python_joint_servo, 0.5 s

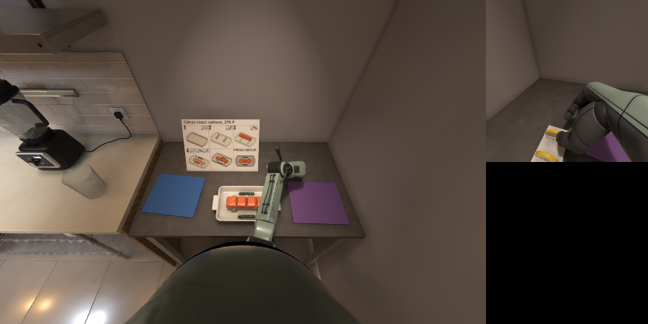R joints 16 20 80 -31 -61 92, 726 -267 940, 59 0 -81, 0 -100 -1, 16, tips 19 32 148, 20 81 150, 8 52 90, -13 48 79. Torso joints 748. Base. Head 0 50. Camera 108 -1 1724, 64 0 -77, 0 -100 0
arm.servo_j([0.283, 0.347, 1.401, -0.535, -1.057, 1.608])
arm.gripper.move(0.016)
arm.move_thumb(0.019, 0.032, 0.148)
arm.move_index(0.020, 0.081, 0.150)
arm.move_middle(0.008, 0.052, 0.090)
arm.move_ring(-0.013, 0.048, 0.079)
torso.move(0.748)
base.move(0.000, 0.000, 0.000)
head.move(0.001, 0.874)

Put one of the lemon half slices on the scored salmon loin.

arm.servo_j([0.280, 0.343, 1.389, -0.546, -1.043, 1.624])
arm.gripper.move(0.015)
head.move(0.004, 0.874)
